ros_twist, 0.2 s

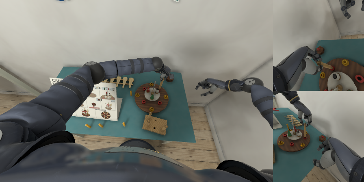R 521 -341 198, -17 37 -91, 86 51 5, 21, tips 15 22 124, 15 72 125, 6 43 74, -10 40 66, -22 39 60. L 603 -107 181, 0 0 -100, -76 65 0, 11, tips 15 -33 125, 24 -60 125, 6 -59 126, -10 -41 61, -22 -39 56. Base. Camera 119 10 752, 52 8 -85, 15 -99 0

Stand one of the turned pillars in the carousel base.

right_twist: {linear: {x: 0.000, y: 0.000, z: 0.000}, angular: {x: 0.00, y: 0.00, z: 0.00}}
right_gripper: {position: 0.021}
right_thumb: {thumb_x: 0.000, thumb_y: 0.000, thumb_z: 0.000}
right_index: {index_x: 0.000, index_y: 0.000, index_z: 0.000}
right_middle: {middle_x: 0.000, middle_y: 0.000, middle_z: 0.000}
right_ring: {ring_x: 0.000, ring_y: 0.000, ring_z: 0.000}
right_little: {little_x: 0.000, little_y: 0.000, little_z: 0.000}
left_twist: {linear: {x: 0.002, y: -0.001, z: -0.015}, angular: {x: 0.00, y: 0.00, z: 0.00}}
left_gripper: {position: 0.000}
left_thumb: {thumb_x: 0.000, thumb_y: 0.000, thumb_z: 0.000}
left_index: {index_x: 0.000, index_y: 0.000, index_z: 0.000}
left_middle: {middle_x: 0.000, middle_y: 0.000, middle_z: 0.000}
left_ring: {ring_x: 0.000, ring_y: 0.000, ring_z: 0.000}
left_little: {little_x: 0.000, little_y: 0.000, little_z: 0.000}
cmd_vel: {linear: {x: 0.000, y: 0.000}, angular: {z: 0.00}}
